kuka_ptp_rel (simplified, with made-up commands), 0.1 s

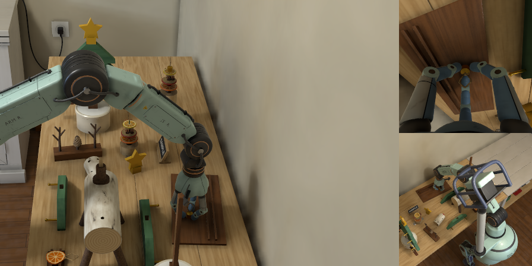R joints -5 46 77 -1 47 -122, 574 53 25, 0 0 -100, -61 79 0, 21, tips 0 -18 146, 16 9 147, -16 9 147. Torso joints 210. Base. Camera 312 -1148 1147, 18 80 -57, 98 -16 8

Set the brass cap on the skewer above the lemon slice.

GRIP(12.7)
SET_thumb({thumb_x 0.0, thumb_y 1.9, thumb_z 0.0})
SET_index({index_x -1.4, index_y -1.0, index_z 0.0})
SET_middle({middle_x 1.4, middle_y -0.3, middle_z 0.0})
